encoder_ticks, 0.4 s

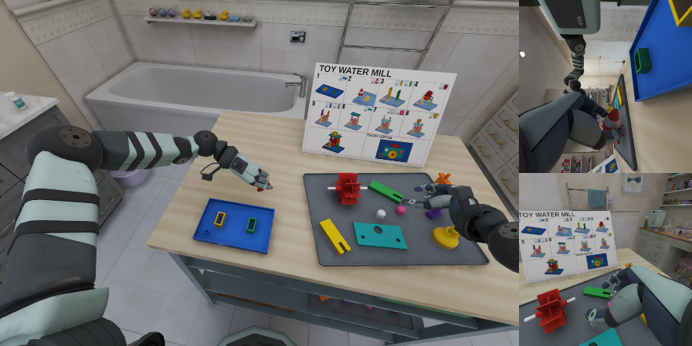R joints 151 80 42 137 52 27 14, 484 -269 152, 47 57 -67, 77 -64 -1, 27, tips 12 12 104, 13 67 106, 6 36 62, -9 34 55. L joints 110 35 35 84 -34 -56 -127, 509 76 74, 28 -65 -71, 67 66 -34, 10, tips 13 -23 104, 13 -54 105, 6 -37 54, -9 -35 48. Torso joints 668. Base. Head 12 48. Camera 131 15 549, 65 14 -75, 21 -98 0
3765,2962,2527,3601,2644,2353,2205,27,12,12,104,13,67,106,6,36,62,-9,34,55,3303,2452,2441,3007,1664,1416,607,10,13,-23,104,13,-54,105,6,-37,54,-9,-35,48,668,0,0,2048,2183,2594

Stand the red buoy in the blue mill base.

3765,2961,2527,3601,2644,2353,2205,27,13,12,104,13,67,106,6,36,62,-9,34,55,3302,2549,2464,3087,1685,1459,741,0,14,-34,101,15,-44,102,6,-38,53,-9,-35,47,668,0,0,2048,2183,2594
